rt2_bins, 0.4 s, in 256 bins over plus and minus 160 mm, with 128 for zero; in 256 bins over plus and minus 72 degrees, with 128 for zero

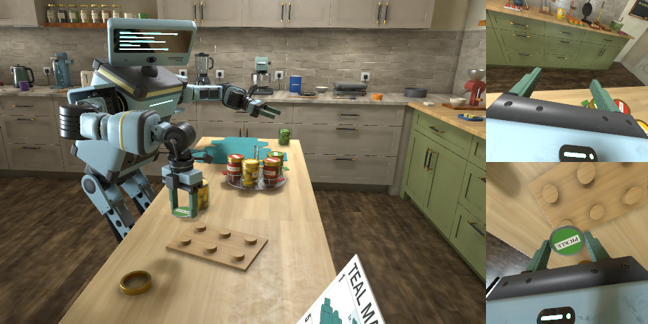R 559 -495 116, 1 0 -100, 96 -27 1, 65. L 589 278 252, 96 2 -27, 2 -100 0, 94. Base. Camera 1028 -1243 553, -35 88 -32, 93 37 1

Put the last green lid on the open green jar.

0 128 128 150 128 128 128 114 128 128 128 128 128 128 37 128 128 128
